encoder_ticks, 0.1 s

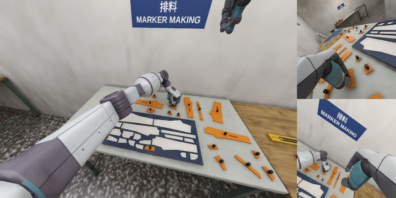R joints 123 38 -48 106 70 -115 54, 679 -158 579, 0 0 -100, 100 0 0, 13, tips 21 34 153, 23 82 155, 8 54 93. L joints 97 6 -64 36 100 -80 -84, 882 -61 33, -1 -7 -100, 26 96 -7, 0, tips 21 -41 153, 24 -71 155, 9 -54 87. Torso joints 438. Base. Camera 220 17 603, 76 15 -63, 20 -98 0
3444,2484,1500,3255,2849,737,2666,13,21,34,153,23,82,155,8,54,93,3151,2113,1324,2454,3186,1137,1094,0,21,-41,153,24,-71,155,9,-54,87,438,0,0,2048

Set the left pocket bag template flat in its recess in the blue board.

3445,2483,1499,3256,2849,735,2668,13,21,34,153,23,81,155,8,55,93,3148,2150,1330,2530,3183,1134,1142,0,22,-49,152,26,-63,154,9,-54,84,438,0,0,2048
